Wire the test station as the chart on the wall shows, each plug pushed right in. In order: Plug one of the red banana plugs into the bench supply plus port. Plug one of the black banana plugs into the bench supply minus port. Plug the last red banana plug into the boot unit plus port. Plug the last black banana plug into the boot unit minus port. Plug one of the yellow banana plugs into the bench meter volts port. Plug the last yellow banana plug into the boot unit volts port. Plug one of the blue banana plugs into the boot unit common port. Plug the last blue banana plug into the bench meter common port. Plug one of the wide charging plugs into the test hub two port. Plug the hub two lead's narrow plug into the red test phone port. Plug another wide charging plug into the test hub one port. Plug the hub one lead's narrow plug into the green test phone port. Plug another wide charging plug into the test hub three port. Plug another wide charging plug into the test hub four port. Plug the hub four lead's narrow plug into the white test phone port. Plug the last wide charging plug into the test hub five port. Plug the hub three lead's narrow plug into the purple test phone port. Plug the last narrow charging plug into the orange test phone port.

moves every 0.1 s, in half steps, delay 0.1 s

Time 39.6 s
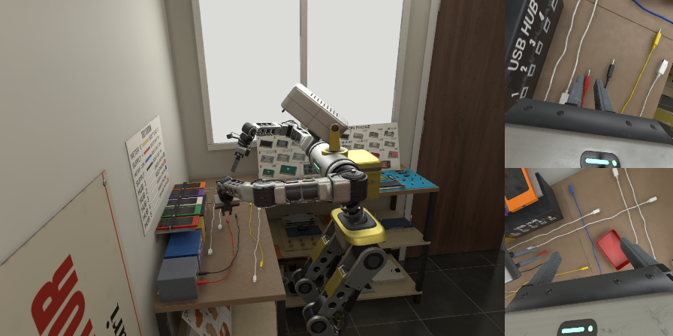C520 R470632630457590503507500600110e550596671 L461672576490588547598500521021e507609492

L499540498
L500532500
L500520500
hold
hold
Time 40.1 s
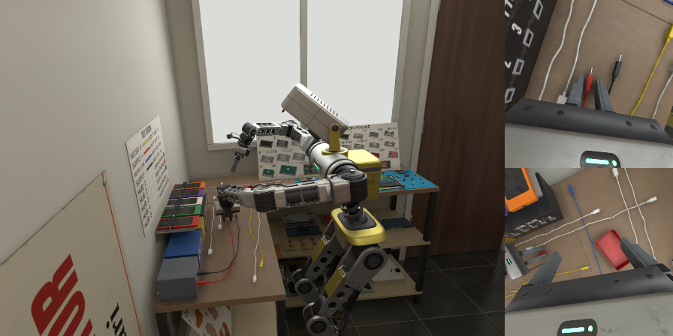C520 R470632630457590503507500600110e550596671 L461680576490588547598500521021e507614493

L502500499500500500479
hold
hold
hold
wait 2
L499474498e497478497
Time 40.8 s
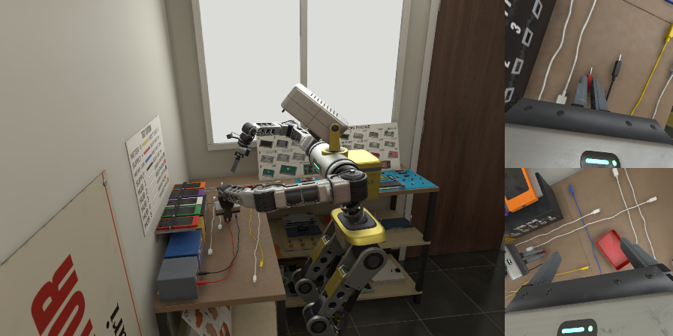C520 R470632630457590503507500600110e550596671 L461680576490588547598500521009e507614492

L501446496500498500500
L503422480500490500500
L508412462500480500500
L512410442500472500500e507422431
L517418430499466498500e516420427
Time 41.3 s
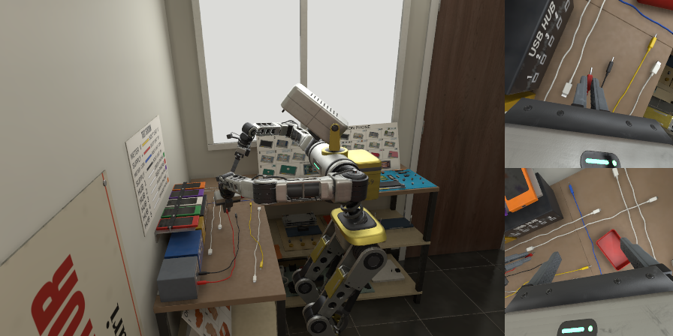C520 R469632630457590503507500600110e550596671 L462662570485588546595500531009e507603485

L515424423499464498500e524426426
L514430421499462498500e530434431
L512438421499462498500e533442436
L512446421499462498500e538446439
L510456420500460500500
